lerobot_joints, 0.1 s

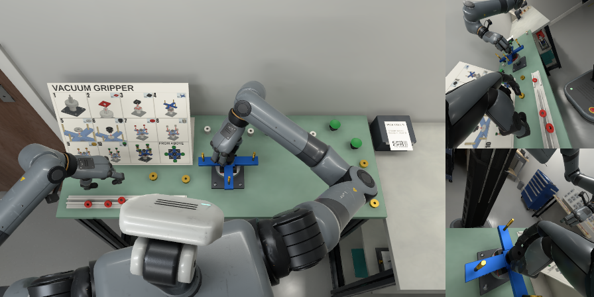R joints 20 54 -21 119 97 -96 -70, 418 -185 140, 1 -1 -100, -51 86 -1, 27, tips 17 24 123, 26 70 125, 6 67 124, -13 40 60. L joints 14 74 -23 131 96 -64 -40, 417 184 152, -1 0 -100, -9 100 1, 23, tips 17 -19 108, 26 -74 109, 6 -43 75, -13 -40 66. Torso joints 748. Camera -39 -46 1141, 43 -12 -89, -25 -97 0
{"right_j1.pos": 19.9, "right_j2.pos": 54.0, "right_j3.pos": -21.0, "right_j4.pos": 119.2, "right_j5.pos": 96.9, "right_j6.pos": -95.9, "right_j7.pos": -70.1, "right_grip.pos": 28, "right_thumb_x.pos": 16.8, "right_thumb_y.pos": 24.3, "right_thumb_z.pos": 123.3, "right_index_x.pos": 25.6, "right_index_y.pos": 69.6, "right_index_z.pos": 124.6, "right_middle_x.pos": 5.6, "right_middle_y.pos": 66.6, "right_middle_z.pos": 123.9, "right_ring_x.pos": -13.3, "right_ring_y.pos": 40.3, "right_ring_z.pos": 59.8, "left_j1.pos": 13.5, "left_j2.pos": 74.3, "left_j3.pos": -22.8, "left_j4.pos": 131.3, "left_j5.pos": 95.8, "left_j6.pos": -63.8, "left_j7.pos": -39.9, "left_grip.pos": 24, "left_thumb_x.pos": 17.3, "left_thumb_y.pos": -19.1, "left_thumb_z.pos": 107.7, "left_index_x.pos": 26.4, "left_index_y.pos": -73.6, "left_index_z.pos": 108.9, "left_middle_x.pos": 5.6, "left_middle_y.pos": -43.4, "left_middle_z.pos": 74.5, "left_ring_x.pos": -13.1, "left_ring_y.pos": -40.4, "left_ring_z.pos": 66.3, "t1.pos": 748.3}

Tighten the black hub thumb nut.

{"right_j1.pos": 14.9, "right_j2.pos": 55.4, "right_j3.pos": -17.9, "right_j4.pos": 122.9, "right_j5.pos": 94.0, "right_j6.pos": -89.5, "right_j7.pos": -61.0, "right_grip.pos": 13, "right_thumb_x.pos": 20.8, "right_thumb_y.pos": 57.3, "right_thumb_z.pos": 111.3, "right_index_x.pos": 23.6, "right_index_y.pos": 50.6, "right_index_z.pos": 119.6, "right_middle_x.pos": 5.6, "right_middle_y.pos": 51.6, "right_middle_z.pos": 117.9, "right_ring_x.pos": -13.2, "right_ring_y.pos": 41.3, "right_ring_z.pos": 57.8, "left_j1.pos": 13.4, "left_j2.pos": 74.4, "left_j3.pos": -22.7, "left_j4.pos": 131.4, "left_j5.pos": 95.9, "left_j6.pos": -63.7, "left_j7.pos": -39.9, "left_grip.pos": 24, "left_thumb_x.pos": 17.2, "left_thumb_y.pos": -18.8, "left_thumb_z.pos": 107.4, "left_index_x.pos": 26.1, "left_index_y.pos": -73.6, "left_index_z.pos": 108.9, "left_middle_x.pos": 5.6, "left_middle_y.pos": -43.4, "left_middle_z.pos": 74.6, "left_ring_x.pos": -13.3, "left_ring_y.pos": -40.4, "left_ring_z.pos": 66.4, "t1.pos": 748.3}
